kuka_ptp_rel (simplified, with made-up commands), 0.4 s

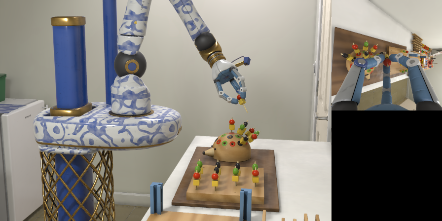R joints -24 5 -5 144 95 -41 16, 442 -43 211, 53 -51 -68, -35 -86 37, 14, tips 0 -13 146, 13 8 146, -15 9 146. Torso joints 571. Base. Camera 558 -1656 503, -22 96 -20, 98 22 -1

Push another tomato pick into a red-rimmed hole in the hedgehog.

PTP_REL {A1 -10.09, A2 15.16, A3 8.63, A4 -12.60, A5 19.57, A6 -19.70, A7 -0.43}
GRIP(0.0)
